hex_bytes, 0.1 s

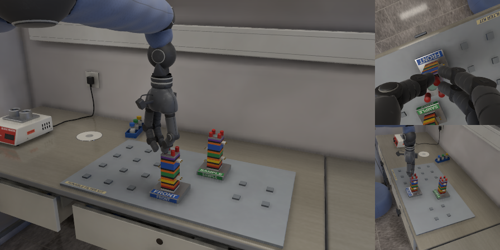R -68 370 836, -1 100 1, -68 -1 74, 4, tips 0 -16 177, 15 9 177, -15 11 179. Base. Camera 552, 1 34 94, 100 -2 0

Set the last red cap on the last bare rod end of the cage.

800800800800800800FFF800800800800800800800800800800800800
